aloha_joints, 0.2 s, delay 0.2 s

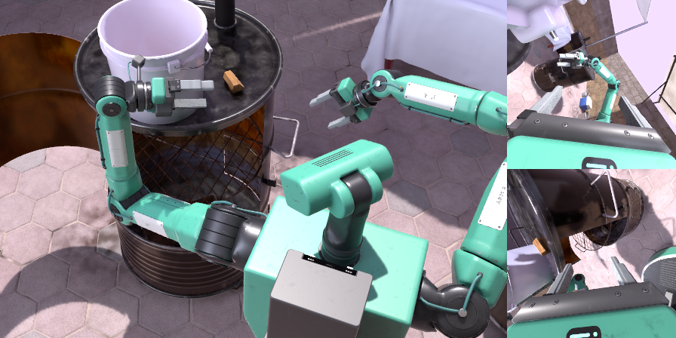R joints 124 11 -117 91 -25 34 -131, 560 166 951, -1 71 -70, -3 -70 -71, 73. L joints 32 53 51 125 126 -94 63, 317 399 1139, 52 -85 -12, -37 -35 86, 110. Torso joints 423. Camera -634 -56 2065, 63 22 -75, 35 -94 2
[0.564, 0.920, 0.891, 2.174, 2.203, -1.644, 1.094, 1.00, 2.159, 0.187, -2.034, 1.587, -0.436, 0.601, -2.285, 0.66, 0.423]

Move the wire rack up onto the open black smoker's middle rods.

[0.354, 0.651, 1.252, 2.213, 2.144, -1.734, 1.087, 0.97, 2.009, 0.185, -2.004, 1.627, -0.430, 0.383, -2.381, 0.55, 0.424]
